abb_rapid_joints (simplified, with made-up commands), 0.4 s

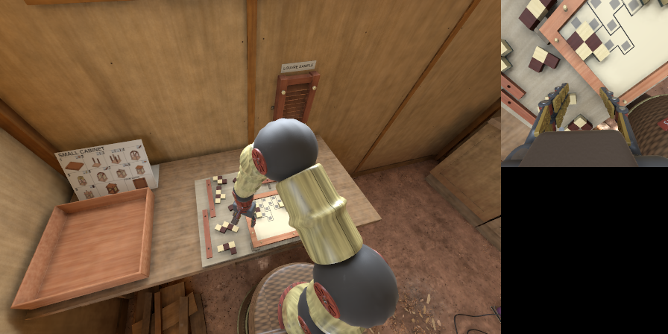R joints -19 10 42 108 0 19 54, 432 136 82, 0 0 -100, -57 -82 0, 67. Torso joints 303. Base. Camera 52 180 970, 62 -11 -77, -18 -98 0
MoveAbsJ [-18.6,10.2,42.3,108.1,-0.5,18.9,53.8], v10, fine, tool0;
g_MoveTo 66.6;
Set_torso [303.5];
Set_base [0.0,0.0,0.0];

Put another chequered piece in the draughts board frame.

MoveAbsJ [-30.5,6.7,44.1,113.5,-0.2,15.6,102.0], v300, fine, tool0;
